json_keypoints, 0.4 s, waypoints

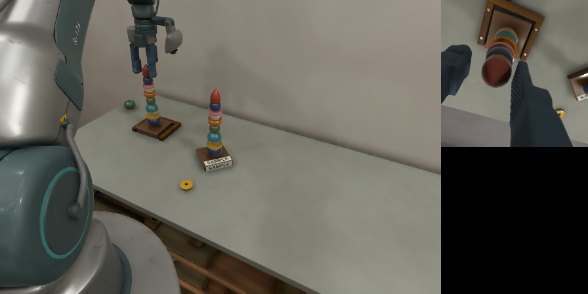R 660 332 1022, 0 0 -100, 4 -100 0, 49. Base. Camera -17 -240 1352, 73 32 -60, 42 -90 4
{"arm": {"points": [660.7, 332.1, 1141.9, 658.9, 366.6, 1021.8, 661.8, 297.4, 1021.9]}, "base": [0.0, 0.0, 0.000]}

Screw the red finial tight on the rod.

{"arm": {"points": [664.1, 333.2, 1142.2, 656.4, 366.6, 1022.1, 671.5, 299.0, 1022.3]}}
